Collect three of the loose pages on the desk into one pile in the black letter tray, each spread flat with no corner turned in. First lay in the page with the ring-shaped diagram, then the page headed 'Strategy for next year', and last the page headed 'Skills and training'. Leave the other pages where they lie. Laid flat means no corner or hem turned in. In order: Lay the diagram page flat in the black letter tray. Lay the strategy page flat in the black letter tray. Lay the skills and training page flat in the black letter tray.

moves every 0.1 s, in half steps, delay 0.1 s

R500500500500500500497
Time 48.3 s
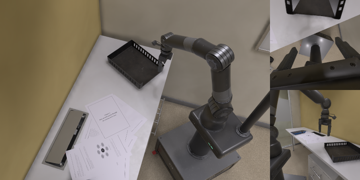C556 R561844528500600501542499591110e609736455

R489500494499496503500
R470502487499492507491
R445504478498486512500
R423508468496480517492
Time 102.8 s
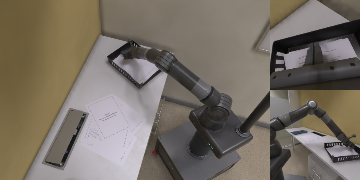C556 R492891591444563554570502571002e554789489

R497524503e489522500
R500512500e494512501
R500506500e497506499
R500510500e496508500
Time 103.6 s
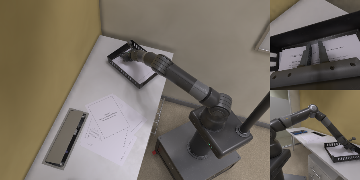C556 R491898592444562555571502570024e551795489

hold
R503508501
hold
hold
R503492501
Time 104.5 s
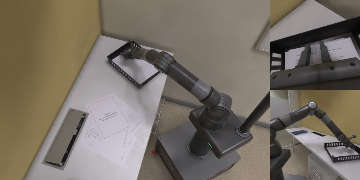C556 R494887591445563555572502569027e556785488

R532412469500500500519
R538412462
R543418458500500500539
R545422452
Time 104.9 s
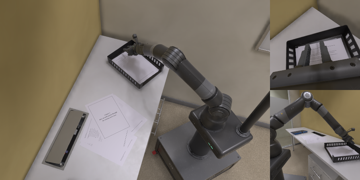C556 R500871585445562556572501569028e563772483

R547424453499500498540
R547424453499500498540
R547424453498500501540
R543430453498500501540
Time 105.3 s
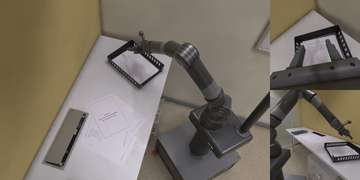C556 R510854575445563555572501570064e577756474

R537440460500500500540
R529454470500500500532
R520468481
R511482491
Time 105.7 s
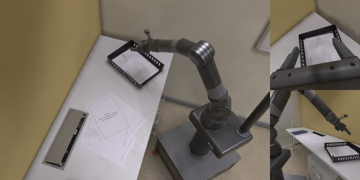C556 R518842567445562555572502570105e594744467

hold
hold
hold
hold
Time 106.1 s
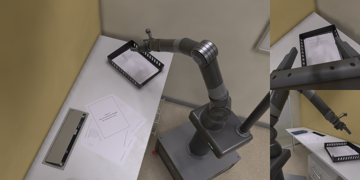C556 R519841566445562555572502570110e595743467

hold
hold
hold
hold
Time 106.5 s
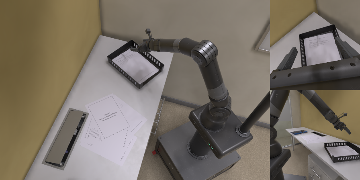C556 R519841566445562555572502570110e595743467

hold
hold
hold
hold
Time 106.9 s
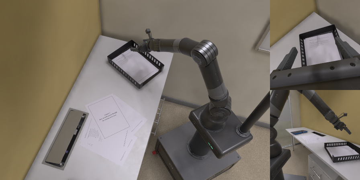C556 R519841566445562555572502570110e595743467

done
